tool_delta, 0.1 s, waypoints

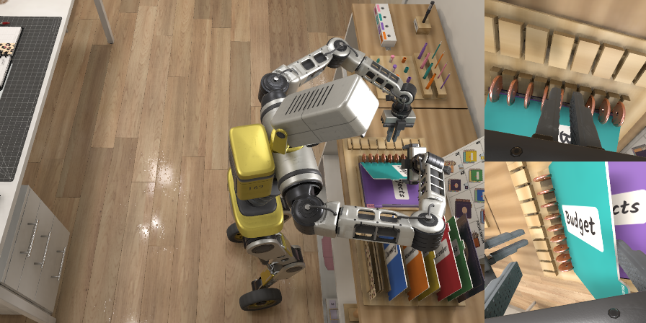R 593 1341 784, 2 86 50, 0 50 -87, 106. L 593 1418 945, 0 97 -26, 100 0 0, 12. Base. Camera 2310, 1 86 51, 100 -1 0

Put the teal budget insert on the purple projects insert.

R499544531500500500500 L500500500500501500500 B500500500
